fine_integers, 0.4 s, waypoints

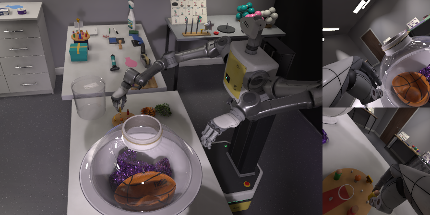R 788 -144 55, 3 2 -100, 87 49 3, 2, tips 16 36 134, 19 62 135, 7 48 68, -11 47 60. L 505 552 396, 39 15 -91, -85 -31 -42, 8, tips 17 -38 134, 25 -62 136, 7 -63 135, -12 -64 131. Base. Camera 908 1290 1204, -21 -76 -62, -97 23 5
78758,-14419,5469,15725,27013,457,230,1626,3647,13379,1870,6171,13514,684,4822,6797,-1084,4653,6048,50504,55226,39636,-22617,15879,-3459,792,1654,-3846,13429,2458,-6224,13558,655,-6293,13547,-1158,-6365,13114,0,0,0

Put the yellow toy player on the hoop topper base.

78743,-14528,4674,15687,26974,566,0,2026,6047,12480,2156,3855,12419,681,4828,6795,-1083,4660,6050,50495,55231,39646,-22606,15880,-3455,819,1647,-3844,13429,2496,-6302,13565,658,-6278,13524,-1159,-6352,13108,0,1,1
